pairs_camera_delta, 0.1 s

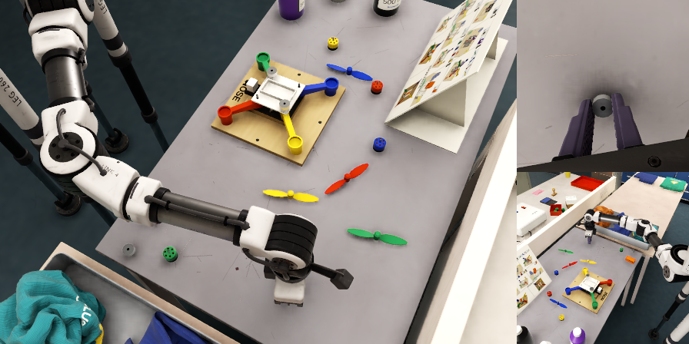R 63 208 880, 7 49 87, -13 87 -48, 21. Base. Camera 896, -7 -49 -87

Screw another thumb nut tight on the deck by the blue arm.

position x=-1 y=-8 z=-11 rotation rx=-0.1 ry=-0.6 rz=-1.1 grip=-21 | base forward=+0 left=+0 turn_left=+0.0
